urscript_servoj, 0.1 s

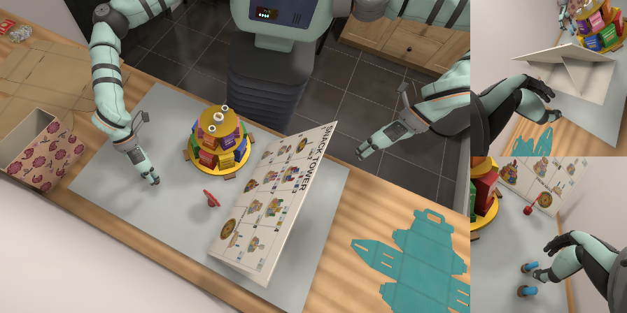R joints 59 62 -58 76 110 -54 -13, 590 -285 93, 0 0 -100, 71 70 0, 39, tips 13 13 105, 20 65 105, 6 65 105. L joints 69 95 -62 116 119 -54 4, 460 289 240, 0 0 -100, -71 71 0, 25, tips 12 -21 104, 20 -58 105, 5 -58 105. Torso joints 266. Base. Camera 831 -9 825, -43 -5 -90, -20 98 4
servoj([1.0281, 1.0778, -1.0161, 1.3294, 1.9214, -0.9349, -0.2238]) # right
rq_move(131) # right
set_thumb([0.013, 0.013, 0.105]) # right
set_index([0.020, 0.065, 0.105]) # right
set_middle([0.006, 0.065, 0.105]) # right
servoj([1.1988, 1.6516, -1.0896, 2.0163, 2.0761, -0.9410, 0.0768]) # left
rq_move(177) # left
set_thumb([0.012, -0.021, 0.104]) # left
set_index([0.020, -0.058, 0.105]) # left
set_middle([0.005, -0.058, 0.105]) # left
set_torso([0.266])
set_base([0.000, 0.000, 0.0000])

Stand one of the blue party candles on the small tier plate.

servoj([1.0183, 1.0645, -1.0197, 1.3181, 1.9049, -0.9182, -0.2237]) # right
rq_move(155) # right
set_thumb([0.013, 0.018, 0.105]) # right
set_index([0.020, 0.061, 0.105]) # right
set_middle([0.006, 0.061, 0.105]) # right
set_middle([0.005, -0.059, 0.105]) # left
set_base([0.000, 0.000, 0.0002])
